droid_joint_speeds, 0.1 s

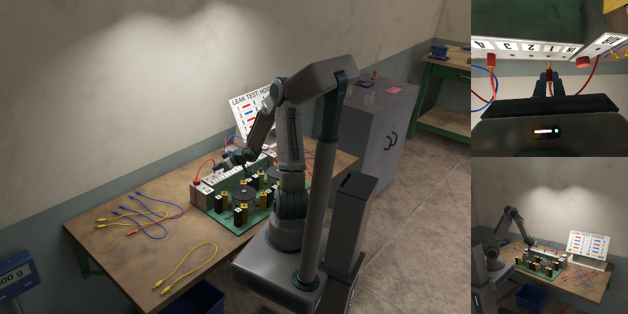R joints 56 25 21 137 -47 -32 9, 510 -198 163, 79 2 -61, -4 100 -1, 12. Torso joints 583. Base. Camera -320 988 1094, 45 -73 -52, -85 -53 1

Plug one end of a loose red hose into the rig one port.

[-0.15, 0.14, -0.11, 0.01, 0.28, -0.22, -0.31, 1.00, 0.000, 0.000, 0.000, 0.00]
